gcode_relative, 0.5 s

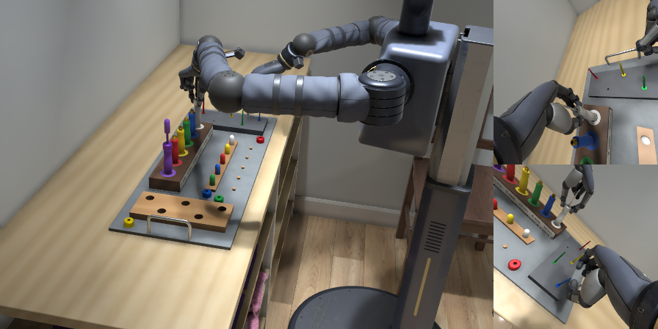R 503 -194 102, 12 5 -99, 92 38 13, 12, tips 18 28 106, 17 67 108, 6 43 74, -10 40 66, -22 39 59. L 635 -18 138, 2 3 -100, -74 67 0, 16, tips 14 -31 124, 23 -63 125, 6 -61 125, -10 -43 56, -22 -42 51. Base. Camera -101 1437 854, 32 -81 -50, -92 -39 5

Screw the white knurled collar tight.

T1 G91 G1 X0.0 Y0.0 Z0.0 A0.0 B0.0 C0.0 S12.9
T2 G91 G1 X-0.2 Y0.0 Z0.0 A-0.1 B-0.1 C-15.1 S0.5
T2 M100 (thumb) 0.2 -0.9 -0.5
